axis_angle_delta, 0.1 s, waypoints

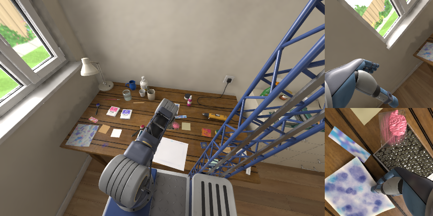R 144 -796 18, 1 -87 -50, -1 50 -87, 0, tips 12 35 106, 13 46 106, 5 38 54, -9 36 48. L 623 -100 596, 0 0 -100, -100 0 0, 81, tips 13 10 103, 18 -89 104, 3 -89 105, -11 -90 102. Camera 75 -77 963, 11 -63 -77, -99 -17 0

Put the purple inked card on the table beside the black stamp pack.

right position: 0.6 -0.1 0.1; rotation: 0.02 0.03 1.00 2.0; thumb: 0.1 1.0 -0.3; index: 0.2 -1.2 -0.4; middle: 0.0 0.0 0.1; ring: 0.0 -0.1 0.1
left position: 0.0 0.0 0.0; rotation: -0.63 -0.77 -0.09 0.1
